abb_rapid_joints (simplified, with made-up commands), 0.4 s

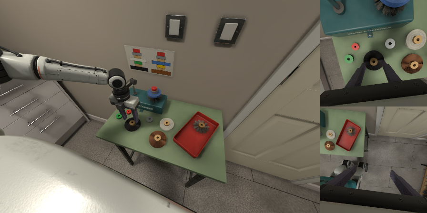R joints 143 67 -105 115 -56 112 -128, 320 -312 373, 0 0 -100, 0 -100 0, 128. L joints 105 63 -124 113 88 -68 52, 405 313 61, 0 0 -100, 6 -100 0, 61. Torso joints 338. Base. Head 22 48. Camera 143 30 546, 62 25 -74, 38 -93 0
T_ROB_R: MoveAbsJ [142.8,66.9,-104.8,115.1,-56.1,111.7,-127.9], v10, fine, tool0;
T_ROB_R: g_MoveTo 128.0;
T_ROB_L: MoveAbsJ [104.6,62.5,-123.8,112.6,88.1,-68.2,51.9], v10, fine, tool0;
T_ROB_L: g_MoveTo 60.9;
Set_torso [338.2];
Set_base [0.0,0.0,0.0];
Set_head [22.2,47.6];

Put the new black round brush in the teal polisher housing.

T_ROB_L: MoveAbsJ [101.1,61.5,-124.4,111.3,85.8,-65.1,52.6], v80, fine, tool0;
Set_base [-0.2,0.0,0.0];
